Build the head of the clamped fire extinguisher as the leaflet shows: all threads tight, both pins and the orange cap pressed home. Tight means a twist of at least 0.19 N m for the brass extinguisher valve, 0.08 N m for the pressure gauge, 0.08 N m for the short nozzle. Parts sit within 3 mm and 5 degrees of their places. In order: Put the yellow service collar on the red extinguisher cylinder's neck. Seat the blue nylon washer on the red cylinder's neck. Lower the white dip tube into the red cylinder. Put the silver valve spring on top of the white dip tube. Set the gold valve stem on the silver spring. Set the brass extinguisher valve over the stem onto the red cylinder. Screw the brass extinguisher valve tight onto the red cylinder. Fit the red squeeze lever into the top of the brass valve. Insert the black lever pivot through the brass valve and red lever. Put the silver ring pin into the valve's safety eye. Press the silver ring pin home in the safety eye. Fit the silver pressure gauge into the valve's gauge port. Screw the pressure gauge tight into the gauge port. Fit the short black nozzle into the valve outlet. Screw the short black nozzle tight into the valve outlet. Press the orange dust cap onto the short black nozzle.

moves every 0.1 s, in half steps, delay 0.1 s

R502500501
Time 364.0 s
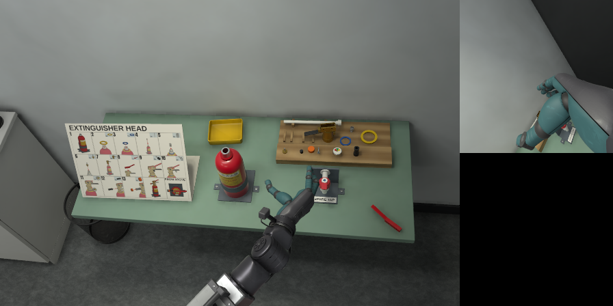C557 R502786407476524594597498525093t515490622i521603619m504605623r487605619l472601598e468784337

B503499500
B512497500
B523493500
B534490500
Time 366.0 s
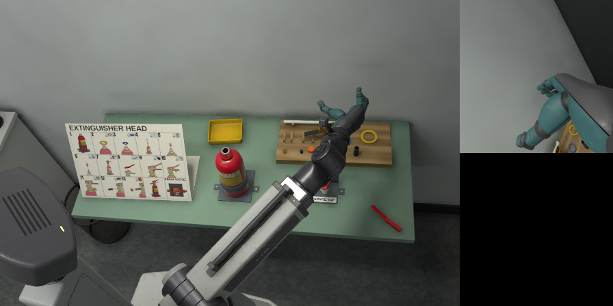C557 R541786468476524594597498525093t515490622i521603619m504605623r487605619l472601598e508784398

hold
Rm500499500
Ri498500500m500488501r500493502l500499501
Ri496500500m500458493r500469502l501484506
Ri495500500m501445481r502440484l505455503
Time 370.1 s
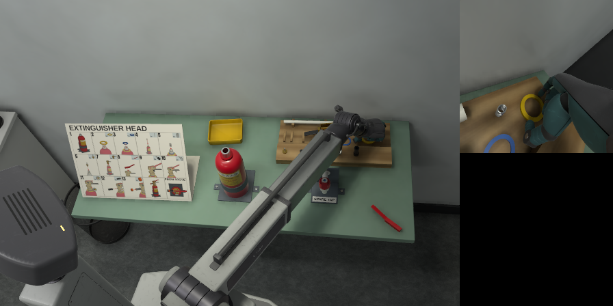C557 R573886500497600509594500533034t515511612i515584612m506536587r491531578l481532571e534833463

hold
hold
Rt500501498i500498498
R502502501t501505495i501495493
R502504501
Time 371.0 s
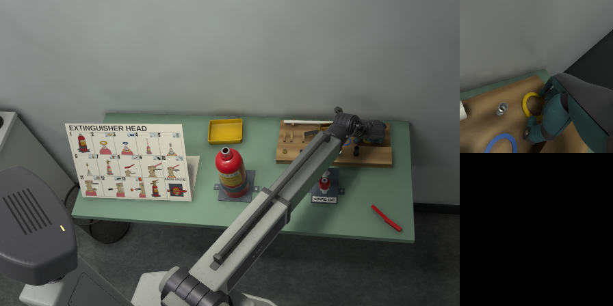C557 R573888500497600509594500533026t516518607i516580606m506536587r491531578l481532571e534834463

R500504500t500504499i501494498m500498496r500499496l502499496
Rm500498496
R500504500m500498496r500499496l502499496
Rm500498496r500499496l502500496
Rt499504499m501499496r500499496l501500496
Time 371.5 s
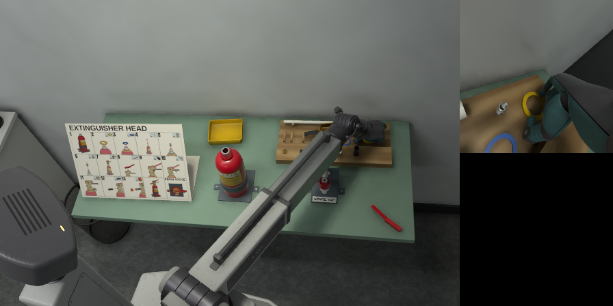C557 R573888500497600509594500533025t517518606i516580605m506534583r492530575l483531566e534834463

Rm501499496r500499496l501500497
Rm500499496r500499496l501500497
Rm500499496r500499496
R499492502
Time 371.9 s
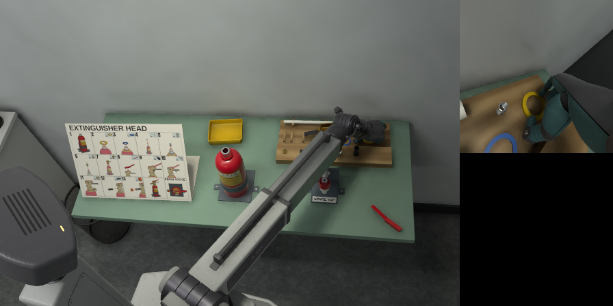C557 R573888500497600509594500533024t517518606i516580605m507533578r492529570l483531561e534834463

R499478502m500500497r500500496l500500499
R493458496500504500500
R480440489500506500500
R452430476500510500500
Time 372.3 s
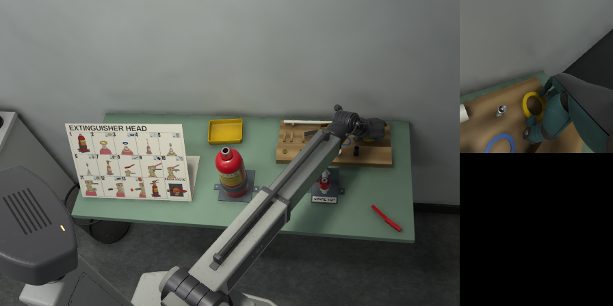C557 R572883499497600509595500532024t516518607i516580605m507532574r492529567l483531559e533830463

R427426463500512500500
R409428457500512500500
R403430454500512500500
R400436455499512502500
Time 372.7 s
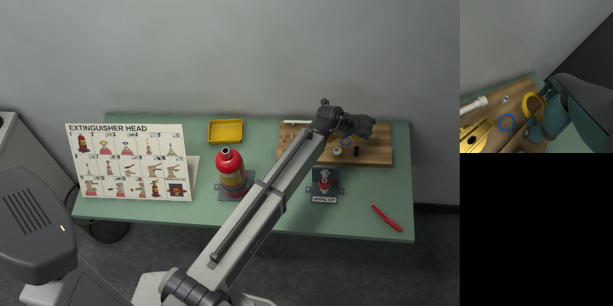C557 R558867492499600510597499524024t516518607i516580605m507532573r492529567l483531559e518816457

R399438456499512502500
R396440456499512502500
R395442458499512502500
R394444460499512502500
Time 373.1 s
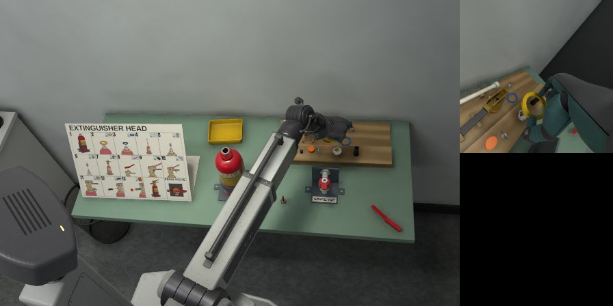C557 R536853482500599510599499515024t516518607i516580605m507532573r492529567l483531559e497805448

R392444461499512502500
R391446463499512502500
R390448464499512502500
R389448466499512502500
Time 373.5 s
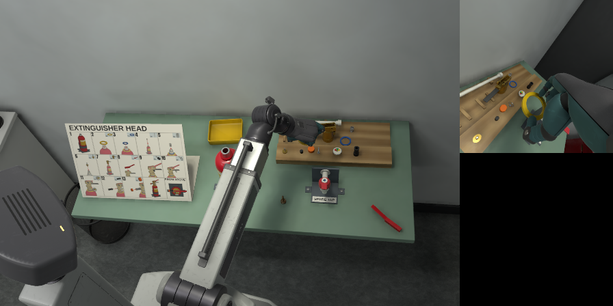C557 R513841474501599510600499506024t516518607i516580605m507532573r492529567l483531559e476795440

R387448467499512502500
R388450470499514502500
R386452472499514502500
R384456475497514503500
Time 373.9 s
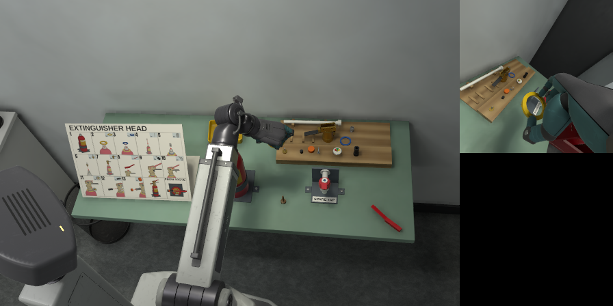C557 R488829466502599510600498496024t516518607i516580605m507532573r492529567l483531559e455786434

R382460476497516503500
R381468481500518503500
R388482486500518503500
R421510492497516503500
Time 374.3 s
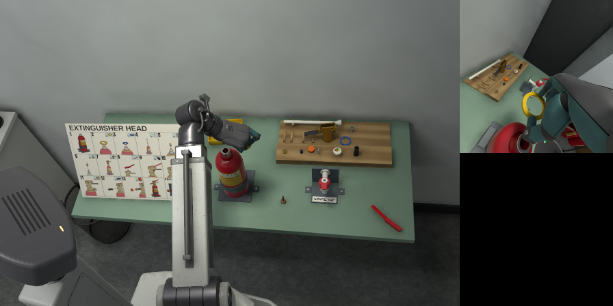C557 R463820460503599510599499484024t516518607i516580605m507532573r492529567l483531559e434779432

R457534499497512503500
R485528503499506502500
R497510503
R502502501
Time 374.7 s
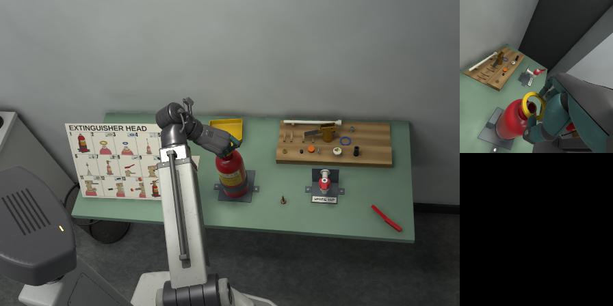C557 R451824459504599510597499475024t516518607i516580605m507532573r492529567l483531559e424782434

hold
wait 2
R504500501
R506500502
hold
